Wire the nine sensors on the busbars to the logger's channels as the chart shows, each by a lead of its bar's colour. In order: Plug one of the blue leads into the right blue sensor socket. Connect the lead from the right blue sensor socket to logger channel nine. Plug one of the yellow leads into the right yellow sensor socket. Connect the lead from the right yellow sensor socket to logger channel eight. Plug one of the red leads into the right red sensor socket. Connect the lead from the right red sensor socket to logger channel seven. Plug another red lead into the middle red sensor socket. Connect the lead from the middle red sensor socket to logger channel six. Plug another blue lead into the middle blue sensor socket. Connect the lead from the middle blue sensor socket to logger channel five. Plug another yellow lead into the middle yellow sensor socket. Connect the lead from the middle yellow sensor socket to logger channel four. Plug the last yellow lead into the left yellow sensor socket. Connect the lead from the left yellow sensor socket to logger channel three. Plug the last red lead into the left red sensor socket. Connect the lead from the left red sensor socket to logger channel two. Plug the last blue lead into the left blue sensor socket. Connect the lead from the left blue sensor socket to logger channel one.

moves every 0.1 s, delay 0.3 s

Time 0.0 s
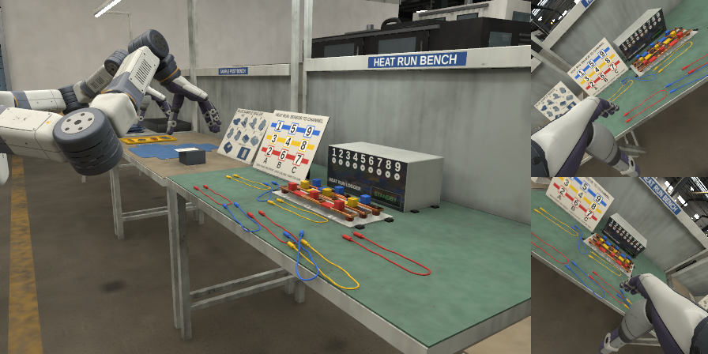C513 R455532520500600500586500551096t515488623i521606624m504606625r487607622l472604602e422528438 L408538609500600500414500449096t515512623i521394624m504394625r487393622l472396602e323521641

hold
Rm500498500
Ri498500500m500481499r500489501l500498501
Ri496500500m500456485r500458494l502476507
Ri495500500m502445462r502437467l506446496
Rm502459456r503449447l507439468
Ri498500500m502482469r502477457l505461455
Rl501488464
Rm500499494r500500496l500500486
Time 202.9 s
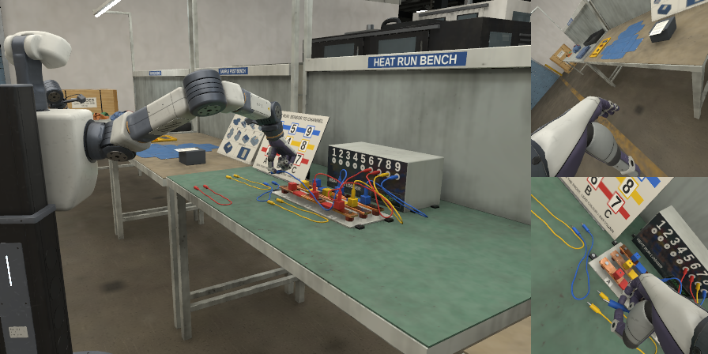C513 R516580596486598483577522560001t517535606i518557608m507544563r490543557l478542551e465507519 L303562676500600500504500400096t515512623i521394624m504394625r487393622l472396602e235546617

R533498505502530485500i501495498
R533498505504529485500
R533498505506528484500
R533498505507528482500
R534498506508527481500
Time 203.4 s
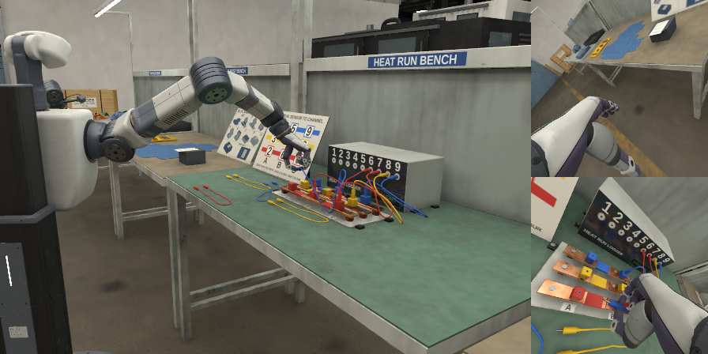C513 R533579599502599488599500511001t518535606i519557608m507545563r489543556l478542551e467502534 L303562676500600500504500400096t515512623i521394624m504394625r487393622l472396602e235546617

R534498506509526481500
R535498507510524481500
R536498507511523480500
R538499508511523478500
R538499509511521478500
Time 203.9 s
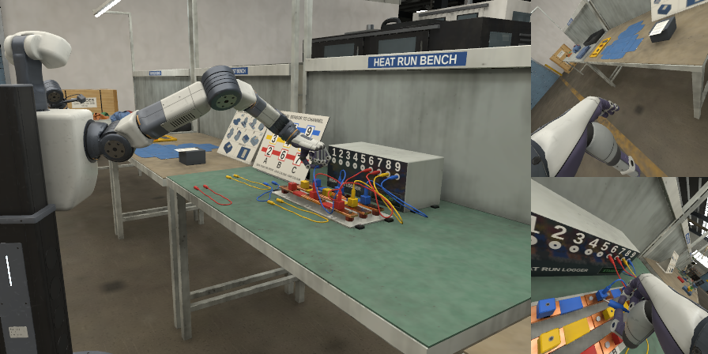C513 R552577602530595496588471463001t518535606i519557608m507545563r489543556l478542551e473510547 L303562676500600500504500400096t515512623i521394624m504394625r487393622l472396602e235546617

R529501506508515484500
R519502503504508490500
R511500504502504493500e505528507
R509499506503503494500i501496498e505533505
R511501502503503494500t500503499i500497499m500499501r500500501e504538501
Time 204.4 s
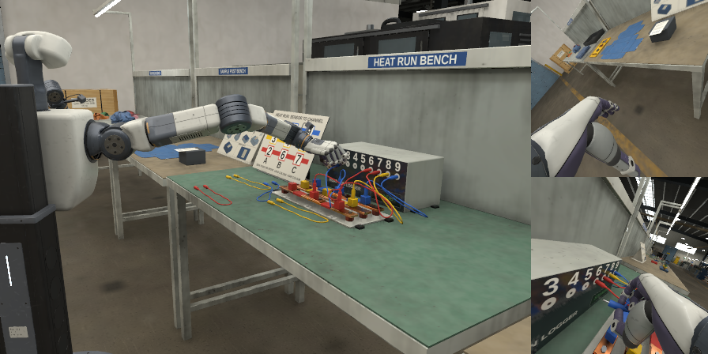C513 R569577606555583497561457434001t518535606i519557608m507545563r489543556l478542551e479529558 L303562676500600500504500400096t515512623i521394624m504394625r487393622l472396602e235546617

R516501495503504494500t501503499m500499502l501499501
R515502496503504494500t501504498
R511506502502505495500t501505498i501495497e492561522
R512512511502504494500t501506498m500500499r500500499e488548535
R514514512501504494500l500501499e487526539
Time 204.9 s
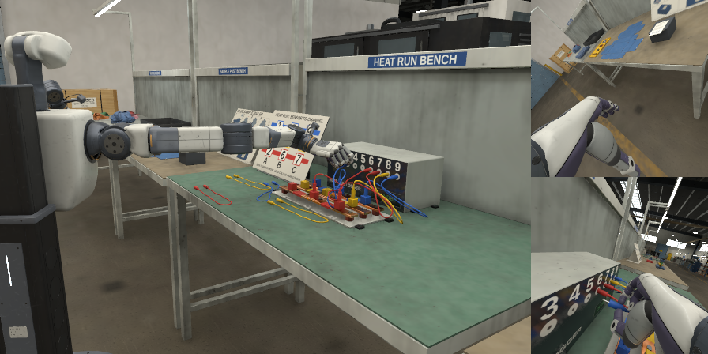C513 R576577605563578497552455428001t518535606i518557608m507544564r490543557l478541552e480550559 L303562676500600500504500400096t515512623i521394624m504394625r487393622l472396602e235546617

R510508508m500501499e492509525
R503502504i501494497e497503510
Rt500504498i501495498
Rt500502499i501497499l500499501
Rm500499502r500499502l501499502
